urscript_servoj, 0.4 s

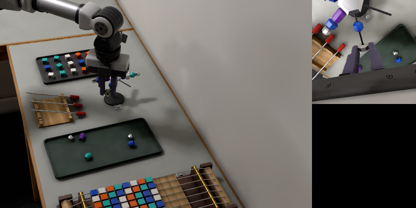R joints -50 92 91 103 89 88 -103, 747 -16 95, 1 0 -100, 76 -64 1, 20. Torso joints 635. Base. Camera 279 -969 930, 43 64 -64, 86 -50 7
servoj([-0.8660, 1.6104, 1.5944, 1.7957, 1.5484, 1.5314, -1.7990])
rq_move(208)
set_torso([0.635])
set_base([0.000, 0.000, 0.0000])

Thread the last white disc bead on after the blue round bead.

servoj([-0.8724, 1.6102, 1.5960, 1.7358, 1.5466, 1.5316, -1.7317])
rq_move(255)
set_base([0.000, 0.000, 0.0002])
